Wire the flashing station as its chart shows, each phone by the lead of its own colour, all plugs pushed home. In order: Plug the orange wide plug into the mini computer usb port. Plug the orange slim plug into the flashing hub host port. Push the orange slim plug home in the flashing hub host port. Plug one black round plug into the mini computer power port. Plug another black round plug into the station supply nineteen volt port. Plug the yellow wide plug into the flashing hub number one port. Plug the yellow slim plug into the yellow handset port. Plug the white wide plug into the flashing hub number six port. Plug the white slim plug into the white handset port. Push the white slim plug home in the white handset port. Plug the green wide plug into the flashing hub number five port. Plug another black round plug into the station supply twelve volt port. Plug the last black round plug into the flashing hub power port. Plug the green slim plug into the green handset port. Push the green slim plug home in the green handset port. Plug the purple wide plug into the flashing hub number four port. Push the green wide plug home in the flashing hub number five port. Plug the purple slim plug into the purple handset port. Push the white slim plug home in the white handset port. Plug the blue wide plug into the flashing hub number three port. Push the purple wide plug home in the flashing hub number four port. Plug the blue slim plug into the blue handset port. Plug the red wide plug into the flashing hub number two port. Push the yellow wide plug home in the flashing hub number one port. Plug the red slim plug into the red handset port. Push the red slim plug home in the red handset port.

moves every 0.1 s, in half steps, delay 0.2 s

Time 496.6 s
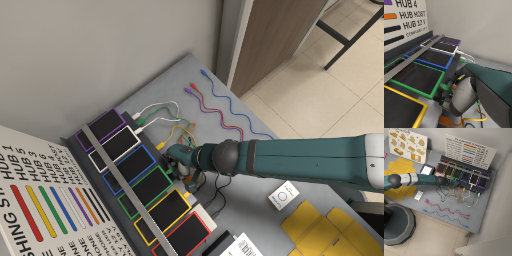C571 R475656262467584457438515577001t519535606i519557608m507545562e587563251

Rt502514493i503487492
Rt502516492i503485491
Rt503518490i504484489
Ri504483489
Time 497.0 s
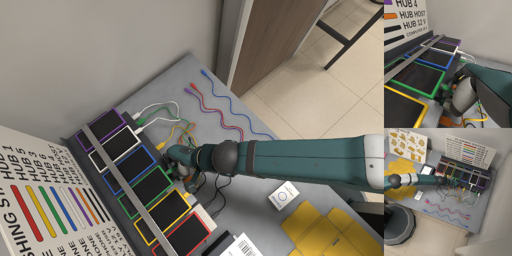C571 R475656262467584457438515577001t518536606i518557607m507545563e587563251

hold
hold
R502498504
R506498506
R508498510
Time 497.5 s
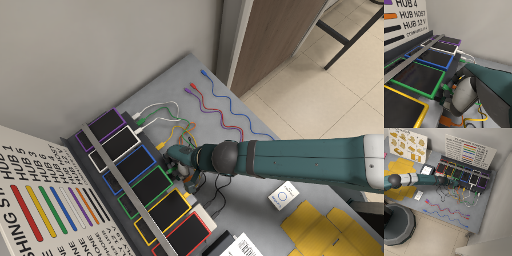C571 R475656262467584456438515577000t518536606i518557607m507545563e587563251

R510498510t501514492i503486491
Rt500510495i502490494m500500499
R504500503500500500500t500508497i502492496
hold
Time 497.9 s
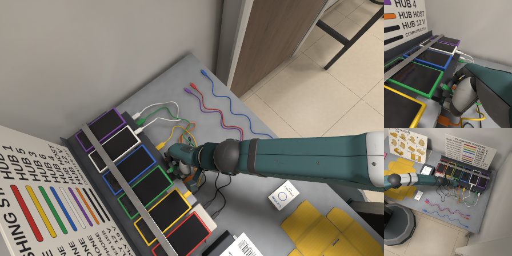C571 R476655263467584457438515577000t519536606i519557607m507545563e587561252

Rt501508496
hold
hold
hold
